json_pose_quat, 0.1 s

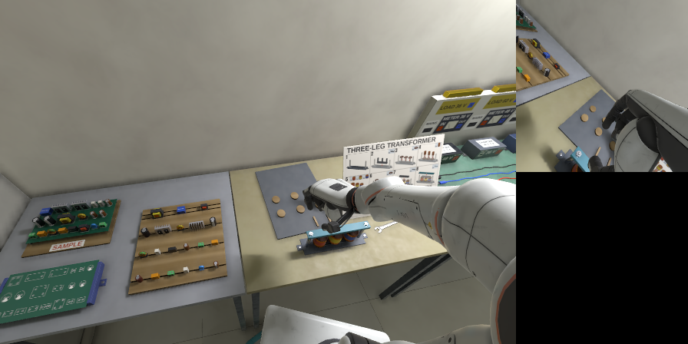R 462 77 208, 2 2 -100, 78 62 3, 37, tips 21 26 166, 21 107 167, 9 62 105, -14 57 94, -30 56 85. Base. Camera 19 174 859, 67 15 -73, 22 -98 0
{"arm": {"position": [0.462, 0.077, 0.208], "rotation": [0.004, 0.435, 0.900, 0.014], "gripper": 0.037, "thumb": [0.021, 0.026, 0.166], "index": [0.021, 0.107, 0.167], "middle": [0.009, 0.062, 0.105], "ring": [-0.014, 0.057, 0.094], "little": [-0.030, 0.056, 0.085]}, "base": [0.000, 0.000, 0.000]}

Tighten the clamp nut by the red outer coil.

{"done": true}
